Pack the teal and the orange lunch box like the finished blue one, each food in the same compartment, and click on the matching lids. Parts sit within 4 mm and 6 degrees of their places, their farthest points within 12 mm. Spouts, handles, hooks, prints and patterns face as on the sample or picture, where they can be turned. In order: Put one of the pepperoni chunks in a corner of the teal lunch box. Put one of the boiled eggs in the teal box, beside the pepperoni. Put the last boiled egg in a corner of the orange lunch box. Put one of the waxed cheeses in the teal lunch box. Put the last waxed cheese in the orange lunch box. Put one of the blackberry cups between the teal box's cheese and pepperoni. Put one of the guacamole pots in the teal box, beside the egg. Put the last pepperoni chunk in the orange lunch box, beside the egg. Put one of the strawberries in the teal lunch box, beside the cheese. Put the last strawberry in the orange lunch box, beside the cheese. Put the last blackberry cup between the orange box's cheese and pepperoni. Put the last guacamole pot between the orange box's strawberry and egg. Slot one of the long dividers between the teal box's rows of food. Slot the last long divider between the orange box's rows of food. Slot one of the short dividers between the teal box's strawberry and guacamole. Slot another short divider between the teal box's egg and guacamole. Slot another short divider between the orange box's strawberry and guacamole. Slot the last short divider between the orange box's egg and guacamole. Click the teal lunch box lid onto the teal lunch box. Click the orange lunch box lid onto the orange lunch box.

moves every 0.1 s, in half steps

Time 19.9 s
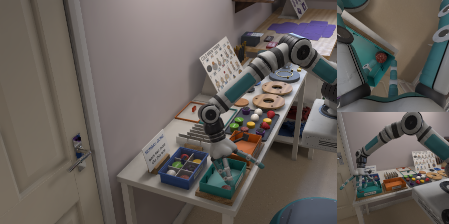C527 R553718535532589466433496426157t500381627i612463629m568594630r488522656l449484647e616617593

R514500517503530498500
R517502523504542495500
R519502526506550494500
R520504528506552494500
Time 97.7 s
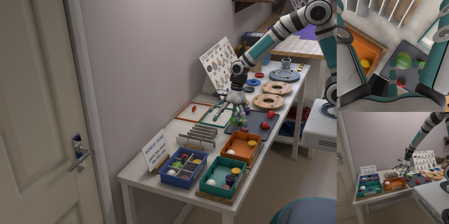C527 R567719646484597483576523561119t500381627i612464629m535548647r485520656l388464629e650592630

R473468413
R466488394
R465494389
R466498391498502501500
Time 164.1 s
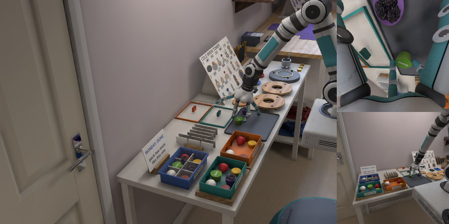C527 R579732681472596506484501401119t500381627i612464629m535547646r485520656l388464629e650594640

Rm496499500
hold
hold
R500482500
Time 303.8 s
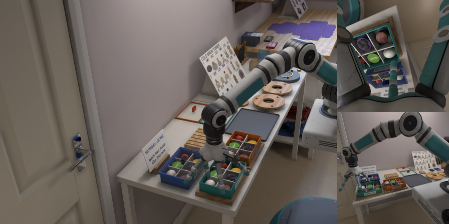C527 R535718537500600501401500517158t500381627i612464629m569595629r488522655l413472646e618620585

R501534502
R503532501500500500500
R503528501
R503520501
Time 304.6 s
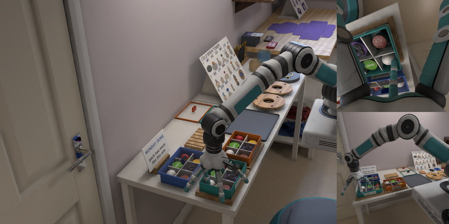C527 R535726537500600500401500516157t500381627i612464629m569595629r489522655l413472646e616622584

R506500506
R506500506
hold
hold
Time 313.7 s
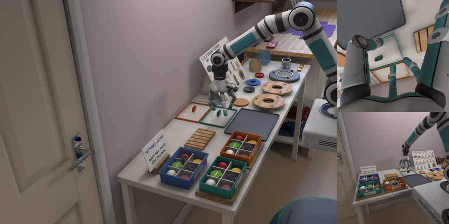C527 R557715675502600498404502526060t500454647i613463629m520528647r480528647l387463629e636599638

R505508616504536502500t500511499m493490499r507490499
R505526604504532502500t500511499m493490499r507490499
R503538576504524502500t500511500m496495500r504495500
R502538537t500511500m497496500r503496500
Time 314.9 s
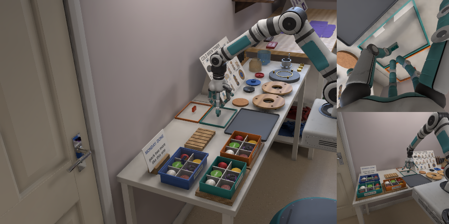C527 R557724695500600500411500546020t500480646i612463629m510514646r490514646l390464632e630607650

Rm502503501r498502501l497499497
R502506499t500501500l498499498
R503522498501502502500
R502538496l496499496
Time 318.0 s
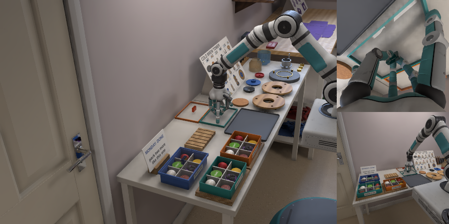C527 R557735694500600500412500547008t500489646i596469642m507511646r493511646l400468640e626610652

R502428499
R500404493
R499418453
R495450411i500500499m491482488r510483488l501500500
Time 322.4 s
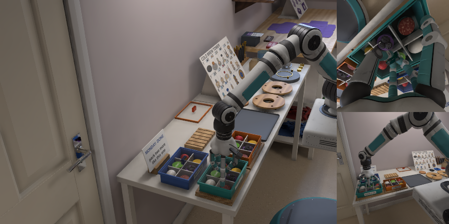C527 R546724555500600500411500546008t500489646i589471645m507511646r493511646l411472645e624610594

R503500501
R503498501
R503498501
hold
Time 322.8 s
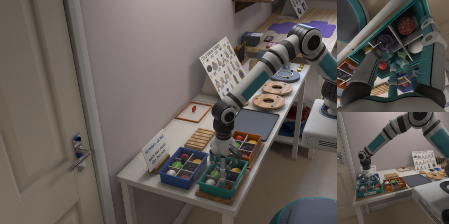C527 R546724555500600500411500546008t500489646i589471645m506511646r493511646l411472645e625609594

hold
Rt500511493m495491494r506491494
R503496501t500499500m500499500r500499500
Rm500501500r500501500
hold
Rt500500499m500500499r500500499
Rt500499499i502500499m501500499r499500499l498499499
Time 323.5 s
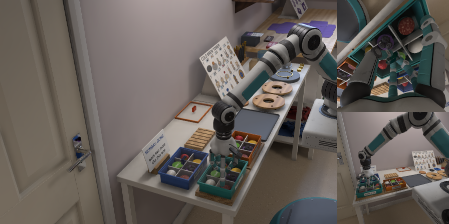C527 R546724555500600500411500546013t500486646i589471645m507513646r492513646l411472645e625609594

Rt500495499i503499499m503503499r497503499l497499499
Rt500495500m503503500
Rt500497500
Rt500499501i510497494r499501501l490497494
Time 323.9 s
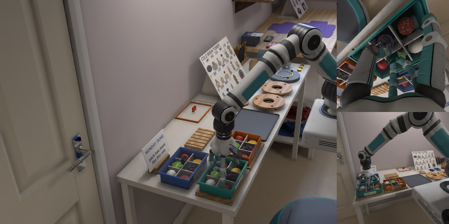C527 R546724555500600500411500546020t500482646i592470644m510515646r490515645l408470644e625609594

R503494501t500499501i515495490m501500501l487496492
R503488501i516495489r499500501l487496492
R501472502i511497491l490496492
R501450502i507498494m501500500l491497493
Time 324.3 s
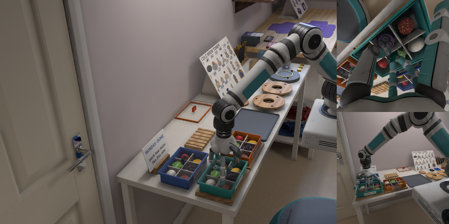C527 R546721555500600500411500546022t500481647i609465633m511516647r489516646l394466635e626608595

R503444501
R503458501l496499496
R503474501i504499496
R501486502
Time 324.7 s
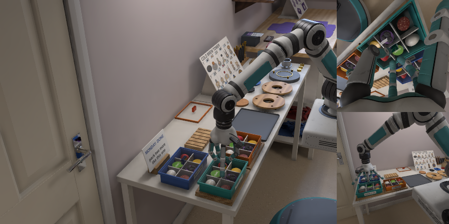C527 R546712555500600500411500546022t500481647i609465632m512516647r489515646l390464631e629605596

Rl498499498
R503496501l498499498
hold
Rl496499496
Rl496499496
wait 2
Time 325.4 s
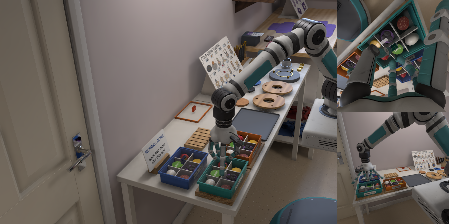C527 R546711555500600500411500546022t500481647i609465633m512516647r489515646l391465633e629605596

R501498516
R498500537
R493500566
R490500592
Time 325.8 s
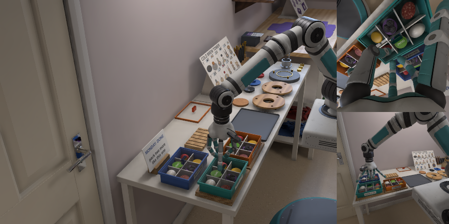C527 R544712566500600500411500546022t500481647i609465633m512516647r489515646l391465633e629604600

R487500610
R486500616
R487500617
R487500617
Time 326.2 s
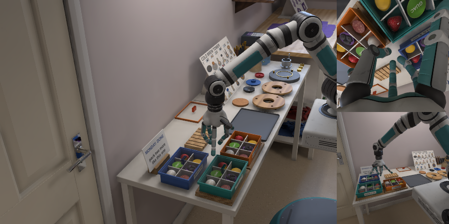C527 R541712592500600499411501546022t500481647i609465633m512516647r489515646l391465633e629602609

R487500617
R487500617
R487500617
R487500617
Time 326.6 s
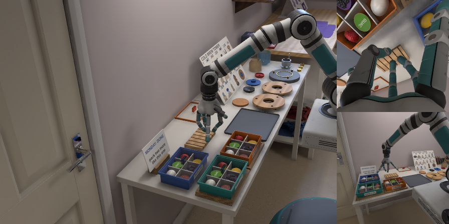C527 R537713618500600499411501546022t500481647i609465633m512516647r489515646l391465633e628602618

R487502617
R487502617
R487500617
R487500617
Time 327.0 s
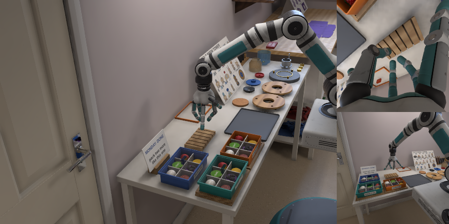C527 R534714644501600499411501546022t500481647i609465633m512516647r489515646l391465633e624605628

R485500618
R487500617
R487500617
R487500617
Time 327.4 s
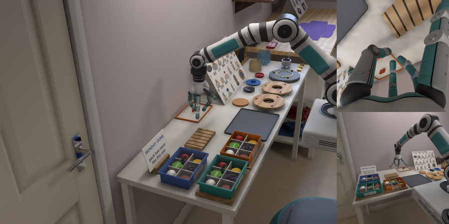C527 R530714671501600499411501546022t500481647i609465633m512516647r489515646l391465633e620611639

R487502617
R487502617
R487500617
R488504615
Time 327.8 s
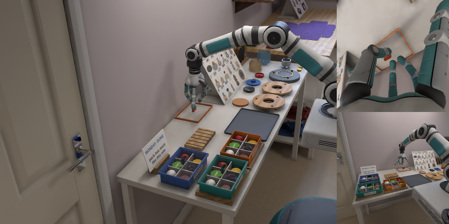C527 R527715697501600499411501546022t500481647i609465633m512516647r489515646l391465633e615621651

R489520602
R491538582
R493540549
R500530519
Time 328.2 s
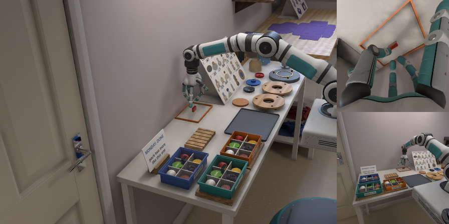C527 R525722712501600499411501546022t500481647i609465633m512516647r489515646l391465633e610635661

R501514502
R502506499
hold
hold
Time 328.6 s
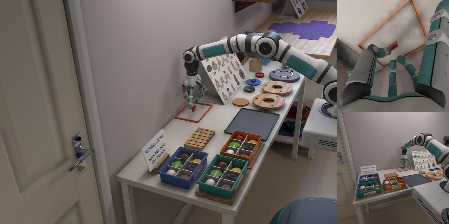C527 R525724712500600500411500546022t500481647i609465633m512516647r489515646l391465633e610636661

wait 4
R503498498
hold
hold
hold
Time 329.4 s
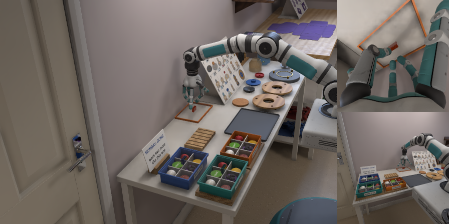C527 R525724712500600500411500546022t500481647i609465633m512516647r489515646l391465633e610636661

R503514498
R506530494
R506544494
R505548497501500502500
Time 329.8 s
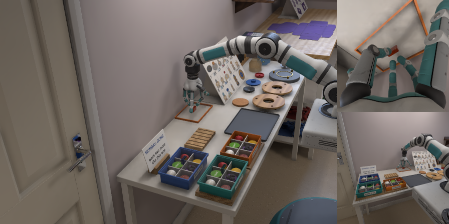C527 R525730711500600500411501546022t500481647i609465633m512516647r489515646l391465633e609637661

R503540501
R503524501
R502512499
hold
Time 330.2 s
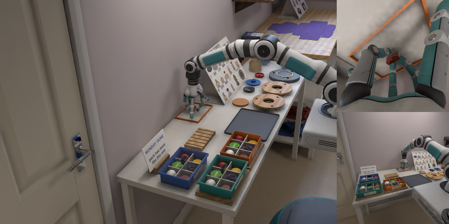C527 R526737711500600500411500546022t500481647i609465633m512516647r489515646l391465633e608639661

hold
R503496501
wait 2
Rt500503500m498497500r502498500
Rt500505500m497496500r503496500
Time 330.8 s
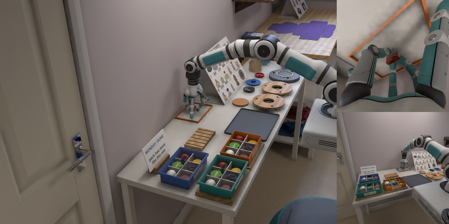C527 R526737711500600500411500546022t500481647i609465633m511515647r489515646l391465633e608639661

Rt500505500m497496500
Rt500505500m497496500r503496500
Rt500505500m497496500r503496500
Rt500500499m499499500r502497500
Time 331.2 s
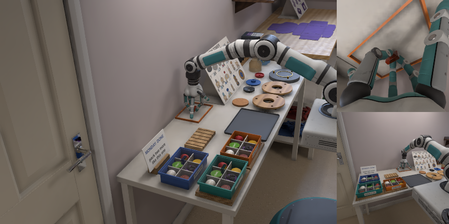C527 R526737711500600500411500546012t500486647i609465633m509512648r492512647l391465633e608639661

Rt500509495i502499498m495493495r505494495l498499498
Rt500517489i499500500m491487490r509488490l501500500
Rt500524484i496501503m488483486r511484486l504501503
Ri495501504l505501504
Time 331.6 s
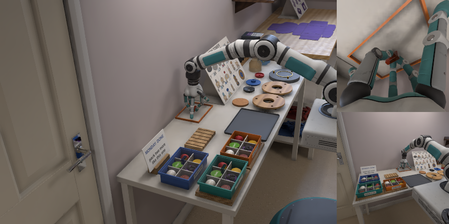C527 R526737711500600500411500546008t500488646i606466636m507510646r493510646l394466636e608639661

Ri496501503r510484488l504501503
Ri498501501
Ri499501501m490483488l501501501
hold
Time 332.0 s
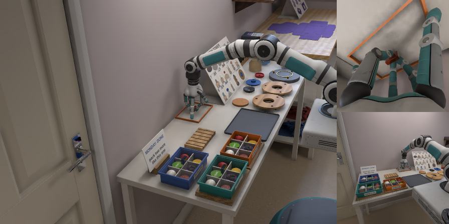C527 R526737711500600500411500546008t500488646i598468641m507510646r493510645l400468640e608639661

hold
R503484501
R503464501
R503432501
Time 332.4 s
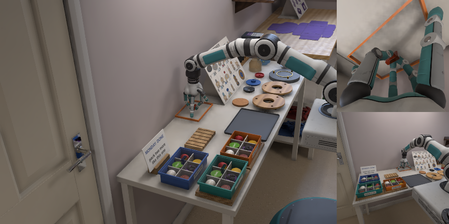C527 R526733711500600500411500546008t500488646i600468640m507510646r494510645l400468640e609637661

R506412494i499500500r509483489l501500500
R516418466
R531440433
R540466410i496501502m491483488r509483488l504501502
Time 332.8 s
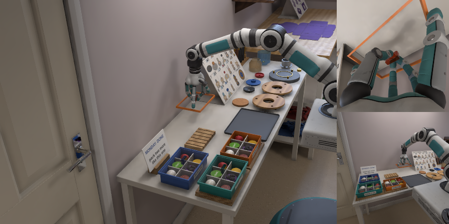C527 R529717703500600500411499546008t500488646i599468640m507510646r493510646l401468640e614624655

R547488399i494502503l506502503
R548498393
R548498393i495502503l505502503
R549498395i495501502l505501502
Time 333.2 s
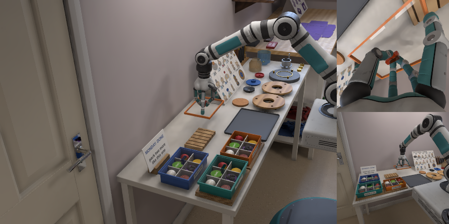C527 R539716680500600501411499546008t500488646i593470643m507510646r493510646l407470643e624609643

R549498395
R548498396
R548498396
R549498395
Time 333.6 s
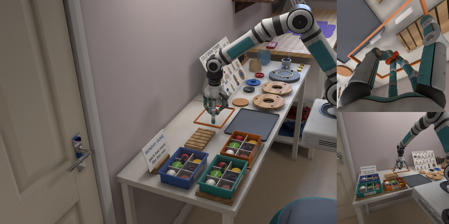C527 R549716656500600501411499546008t500488646i589471645m507510646r493510646l411471645e633600632

R548496393m492482488r508483488
R548496393
R548498396
R548498396
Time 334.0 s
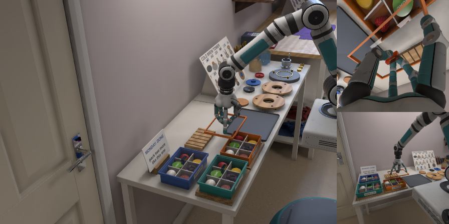C527 R560716632500600501411499546008t500488646i589471645m507510646r493510646l411471645e643594624

R548498396
R546498402
R541500412
R530502438
